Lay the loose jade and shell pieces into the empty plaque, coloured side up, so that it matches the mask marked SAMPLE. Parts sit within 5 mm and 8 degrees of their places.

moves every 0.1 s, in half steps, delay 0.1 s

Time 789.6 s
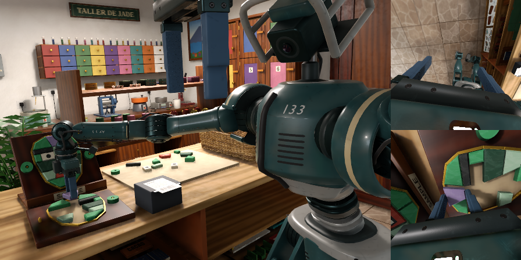C511 R392596495500600500557500418044e467546506 L498507337500600500464500593110e567479321

hold
hold
R500504500
R500510500
R498514499
R498512499
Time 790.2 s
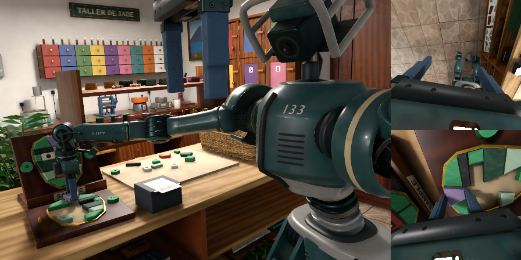C511 R392598495500600500556500417044e467546506 L498507337500600500464500593110e567479321

R500512500
R502512501
R500510500
R500506500
hold
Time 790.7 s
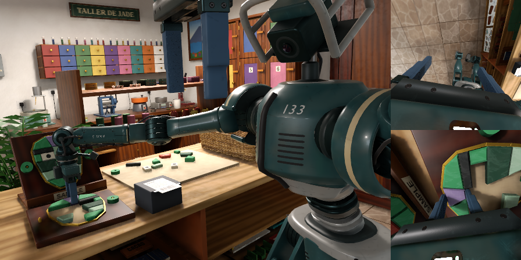C511 R392601495500600499557500418044e467548505 L498507337500600500464500593110e567479321

hold
R500504500500502500510
R500504500500502500506
R500502500500500500500
hold
R500490500
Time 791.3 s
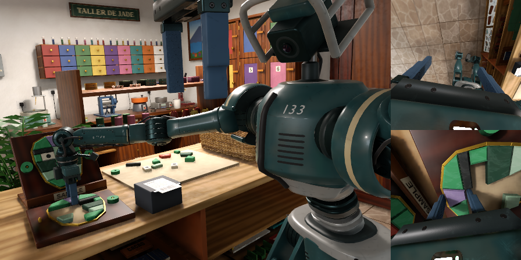C511 R392601495500600499556500417050e467548505 L498507337500600500464500593110e567479321

R500478500
R507464511
R521450531
R533446554500498500485
R547454574498496499500
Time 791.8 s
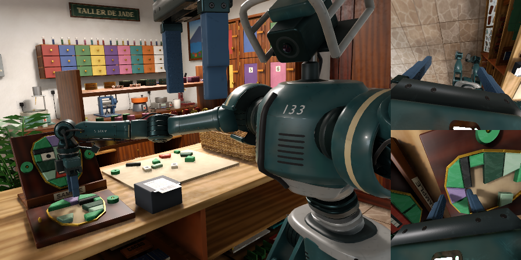C511 R394594498500600500556500417050e469546511 L498507337500600500464500593110e567479321

R556468585498496499500
R560482590500496500500
R561492592500496500500
R560496593498496499500
R560498593498496499500
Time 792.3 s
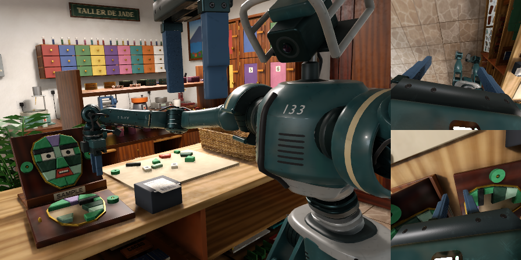C511 R409586521499600499559500419035e483544534 L498507337500600500464500593110e567479321

R558500592500496500500
R561498592501496498500
R561498592501496498500
R560502593500496500500
R560504593498496499500
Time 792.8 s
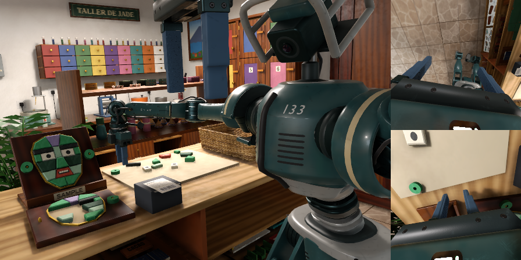C511 R424586545500600499562500421035e501537549 L498507337500600500464500593110e567479321

R560506593498496499500
R561510592500496500500
R560516593
R558524592500496500500
R553530582
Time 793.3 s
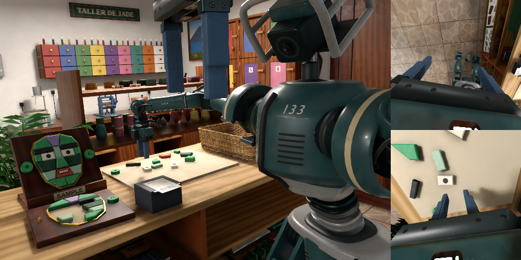C511 R443589573500600499565499424035e515527555 L499507337500600500464500593110e567479321

R545534567501496498500
R532534549
R518532528500498500500
R507524511500498500500
R502510501
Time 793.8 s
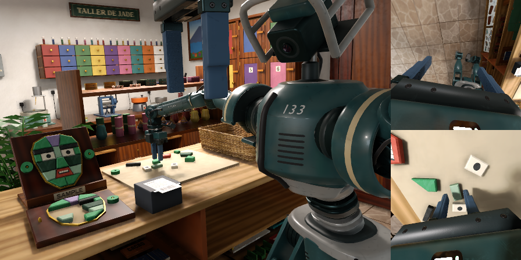C511 R453598589500600498567499426035e517526555 L498507337500600500464500593110e567479321

hold
hold
hold
R500514500
R502524501
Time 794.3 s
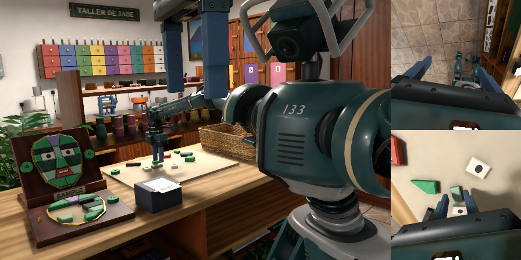C511 R453600590500600499568499426035e517526555 L498507337500600500464500593110e567479321

R500522500500498500500
R500514500
R500508500
hold
hold
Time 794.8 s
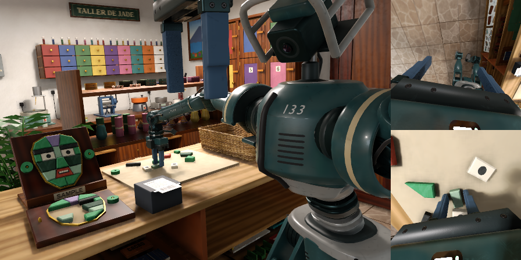C511 R453604590500600499568499427035e516527555 L498507337500600500464500593110e567479321

R500500500500500500465
hold
hold
hold
hold
hold
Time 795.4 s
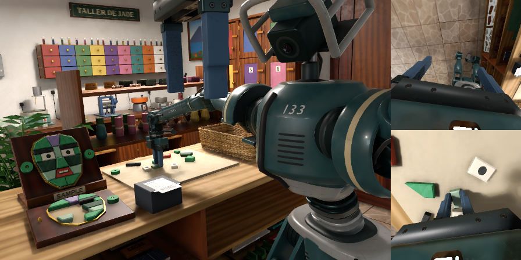C511 R453604590500600499568499427022e516527555 L498507337500600500464500593110e567479321

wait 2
R500488500
R498474496
R487460478500496500500
R477452456500488500500e510496503
R465454436500478500500
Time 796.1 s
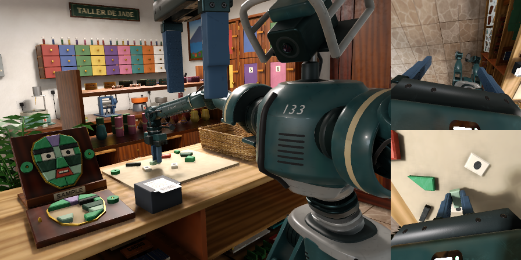C511 R452598586500600499570499429022e517526555 L498507337500600500464500593110e567479321

R456458423500470500500
R454468416500466500500
R452476412500466500500
R452482412498466499500
R450486410498466499500
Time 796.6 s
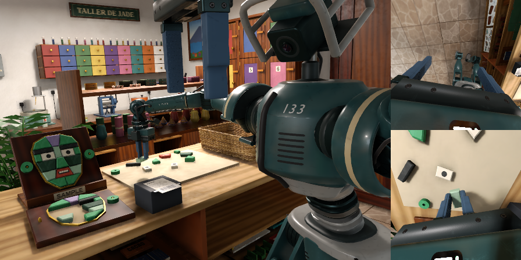C511 R440588564500600500588500452022e515527555 L499507337500600500464500593110e567478321

R450492410499466502500
R450496410499466502500
R450500410500468500500
R450502410500468500500
R450502410500466500500
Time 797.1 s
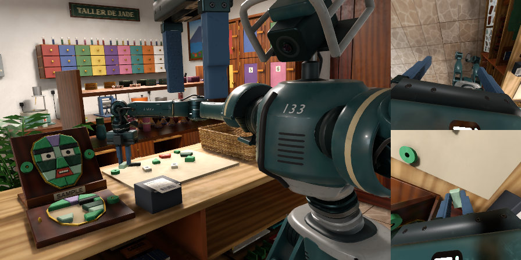C511 R426586539500600499598500483022e502537549 L498507337500600500464500593110e567478321

R450502410500466500500
R449504409499466502500
R449506409499466502500
R450510410500466500500
R452512412500466500500
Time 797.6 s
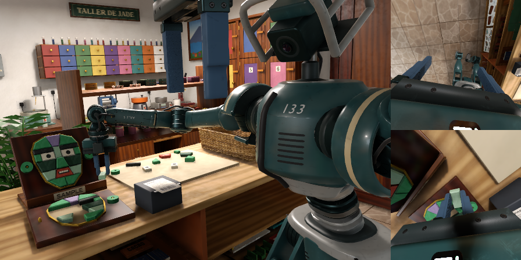C511 R412587514500600499599500516022e485545536 L498507337500600500464500593110e567478321

R451516413502468501500
R452520414500468503500
R459526425499466502500
R467528440500468500500
R478526461500474500500
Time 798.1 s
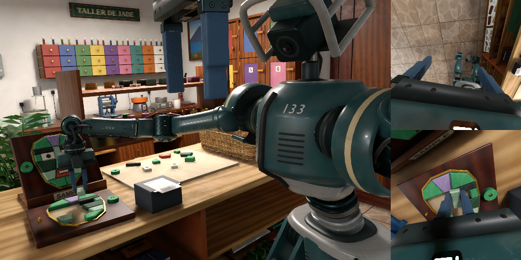C511 R400592492501600500589500546022e472548516 L498507337500600500464500593110e567478321

R487522478499480502500
R495514493
R500506500500498500500
R500500500
hold
hold
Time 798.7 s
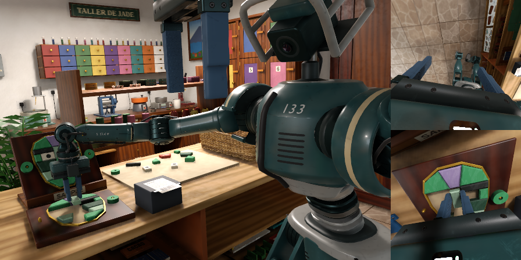C511 R397596488500600499582500557022e469549510 L498507337500600500464500593110e567478321

hold
R500504500
R500508500
R500512500
R500514500
R500514500
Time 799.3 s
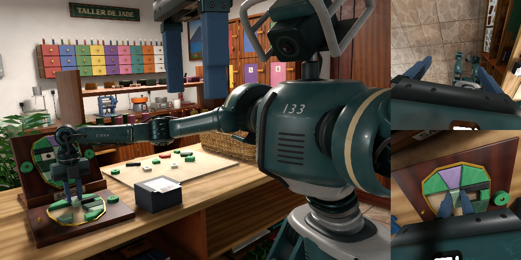C511 R397598487500600499582500557022e469549510 L498507337500600500464500593110e567478321

R501512498
R501512498
R501516498
hold
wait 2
R501502498
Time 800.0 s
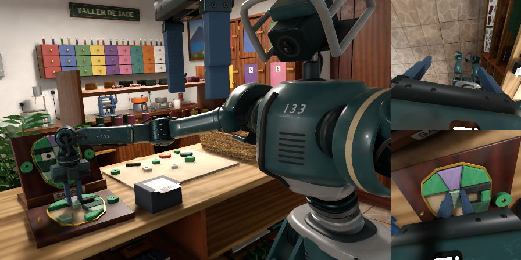C511 R397599487500600500582500557022e469550509 L499507337500600500464500593110e567478321

R501488498
R500478500
R500474500500496500500
R500486500500472500500
R500496500500444500500
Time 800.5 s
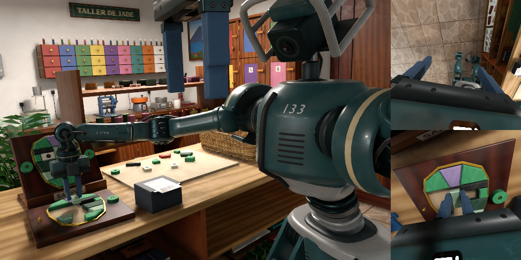C511 R397595487500600499580500560022e469548510 L499507337500600500464500593110e567478321

R500500500500418500500
R500500500500400500500
R500500500500394500500
R499500502500394500500
R500500500499392502500
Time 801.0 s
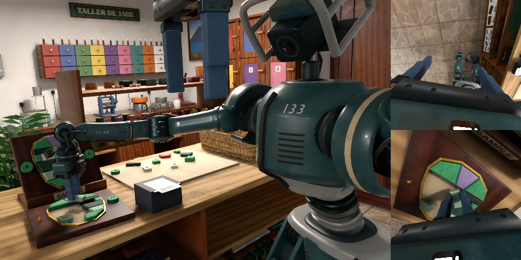C511 R397595487500600500507500600022e469547510 L498507337500600500464500593110e567478321

R500500500497392500500
R502500501500392500500
R500498500500392500500
R500498500500392500500
R498500499500392500500
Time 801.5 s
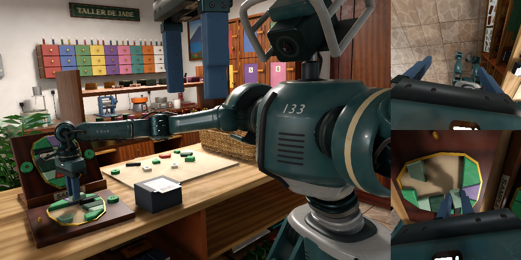C511 R397595488500600500418500557022e469546511 L498507337500600500464500593110e567478321

R500500500500392500500
R500500500498392499500
R500500500500392500500
R501500498500400500500
R506502490500438500500
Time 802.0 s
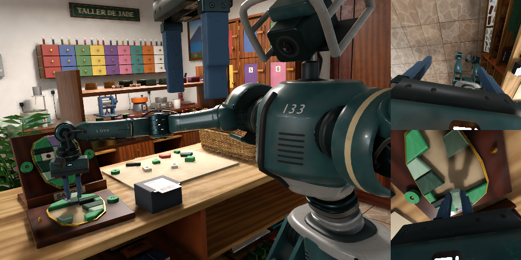C511 R397595487500600500405500468022e469544511 L498507337500600500464500593110e567478321

R513504482
R514504480
R513504485500500500500
R508502491
hold
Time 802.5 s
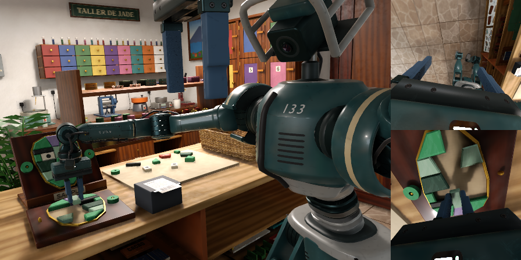C511 R400596483500600500418500443022e470545513 L498507337500600500464500593110e567478321

hold
R500504500
R500510500
R500514500
R498514499
R500512500
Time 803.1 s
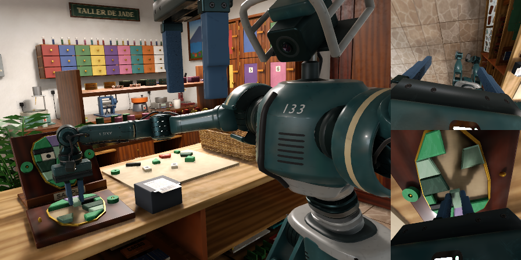C511 R400598483500600500417500444022e470546513 L498507337500600500464500593110e567478321

R499512502
R499510502
R500508500
hold
hold
